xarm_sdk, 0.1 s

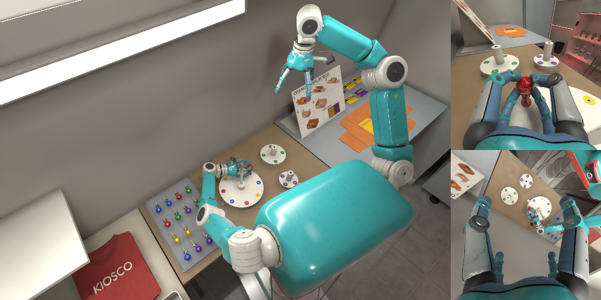R 402 -116 617, 0 0 -100, 0 100 0, 126, tips 0 -73 123, 72 0 123, 0 72 123, -72 0 123. L 472 1 89, -24 -95 -19, -72 4 69, 24, tips 0 17 123, 19 0 123, 0 -20 123, -19 0 123. Base. Camera -134 410 1163, 56 -26 -79, -45 -89 -3
right.set_servo_cartesian([402.4, -115.5, 617.4, 180.0, -0.2, -180.0])
right.set_gripper_position(850)
right.move_thumb(0.0, -72.6, 123.2)
right.move_index(72.4, 0.0, 123.3)
right.move_middle(0.0, 72.4, 123.3)
right.move_ring(-72.4, 0.0, 123.3)
left.set_servo_cartesian([471.8, 0.8, 89.0, 105.6, -44.2, -25.3])
left.set_gripper_position(164)
left.move_thumb(0.0, 17.3, 123.4)
left.move_index(19.1, 0.0, 123.1)
left.move_middle(0.0, -20.4, 122.6)
left.move_ring(-18.8, 0.0, 122.5)
base.move(0.0, 0.0, 0.0)

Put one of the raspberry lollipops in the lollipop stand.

right.set_servo_cartesian([402.1, -115.5, 617.5, 180.0, -0.2, -180.0])
left.set_servo_cartesian([471.6, 0.8, 83.3, 105.6, -44.2, -25.2])
left.set_gripper_position(64)
left.move_thumb(0.0, 6.8, 118.3)
left.move_index(4.9, 0.0, 116.9)
left.move_middle(1.5, -6.4, 115.8)
left.move_ring(-6.5, 0.0, 117.2)
base.move(0.1, 0.0, 0.0)
